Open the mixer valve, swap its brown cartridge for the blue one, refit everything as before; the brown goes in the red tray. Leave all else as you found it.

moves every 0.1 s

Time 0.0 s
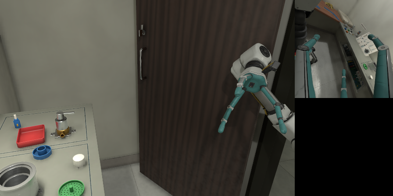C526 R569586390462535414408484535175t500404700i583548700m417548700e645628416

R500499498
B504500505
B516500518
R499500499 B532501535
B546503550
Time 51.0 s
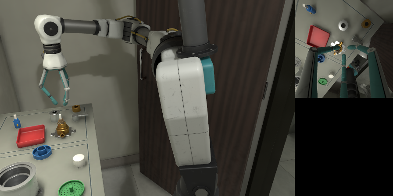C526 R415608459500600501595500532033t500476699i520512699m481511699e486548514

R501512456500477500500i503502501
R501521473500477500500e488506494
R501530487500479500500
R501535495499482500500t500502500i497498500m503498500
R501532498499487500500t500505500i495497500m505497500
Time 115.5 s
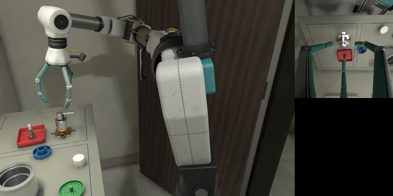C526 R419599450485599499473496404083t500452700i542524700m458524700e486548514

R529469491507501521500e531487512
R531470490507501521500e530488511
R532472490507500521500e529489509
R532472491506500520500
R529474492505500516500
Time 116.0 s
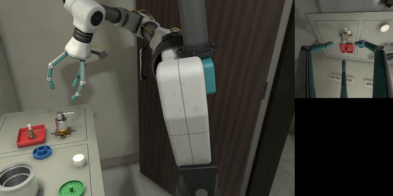C526 R429588447458590508473497404084t500452700i542524700m458524700e496542518

R525476493504500512500
R517483495
hold
hold
hold
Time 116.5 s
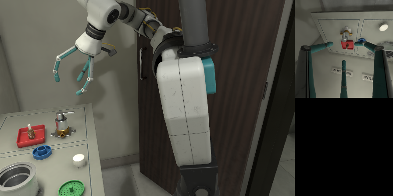C526 R433582446451586511474497404084t500452700i542524700m458524700e499540518

hold
hold
hold
hold
hold
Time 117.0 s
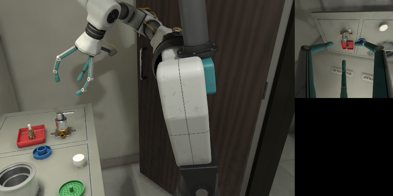C526 R433582446451587511474497404084t500452700i542524700m458524700e499540518

hold
hold
hold
hold
hold
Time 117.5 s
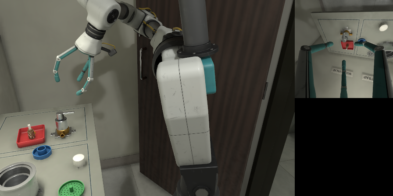C526 R433582446451587511474497404084t500452700i542524700m458524700e499540518

hold
hold
hold
hold
hold
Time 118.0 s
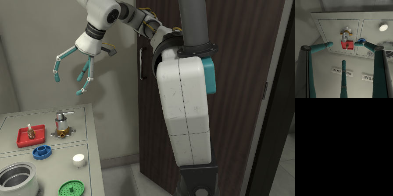C526 R433582446451587511474497404084t500452700i542524700m458524700e499540518

done
